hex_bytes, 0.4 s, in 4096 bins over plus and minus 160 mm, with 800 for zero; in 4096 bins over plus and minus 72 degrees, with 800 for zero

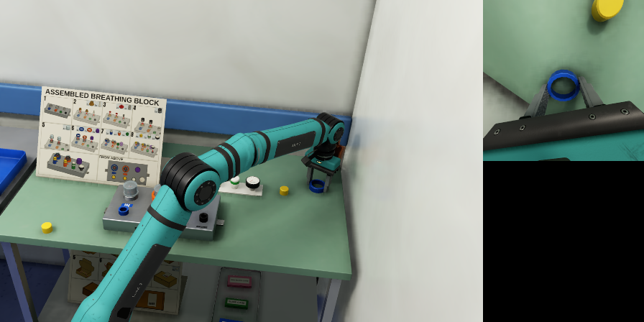R 318 1029 1357, 0 100 0, -81 0 58, 55. Base. Camera 1845, 3 57 82, 100 -5 0

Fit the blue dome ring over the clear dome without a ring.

9008DA6C68008027B68CB800800800
